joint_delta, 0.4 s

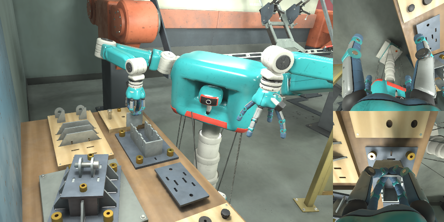R joints 85 75 -70 130 -79 87 151, 355 -249 101, 0 0 -100, -22 98 0, 6, tips 0 -9 121, 10 0 122, 0 10 122, -9 0 122. L joints 110 76 -80 105 -63 98 40, 420 287 242, 0 0 -100, 98 -22 0, 126, tips 0 73 123, 73 0 123, 0 -73 123, -73 0 123. Torso joints 401. Base. Camera 1209 378 616, -79 -43 -43, -51 86 7

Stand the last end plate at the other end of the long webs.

R479476485518464480535494t500519487i470500476m500471477r530500476 L500500500501500500500500 B500500500
